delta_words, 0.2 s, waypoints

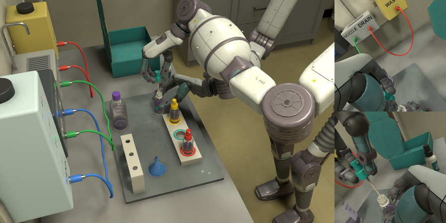R -40 837 973, -79 50 -35, -40 0 92, 25, tips 22 35 152, 31 80 154, 6 80 155. L -46 723 980, -1 100 -1, 96 1 27, 15, tips 21 -42 153, 30 -75 155, 6 -78 155. Base. Camera 901, -1 67 74, 100 2 0

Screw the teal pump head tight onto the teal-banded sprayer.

R right 0 close 15t504535487i499477492m500485494 L right 2 down 22 near 1 tipnear 1 tipleft 1 close 15t502494498i499506498m500502499 B500500500
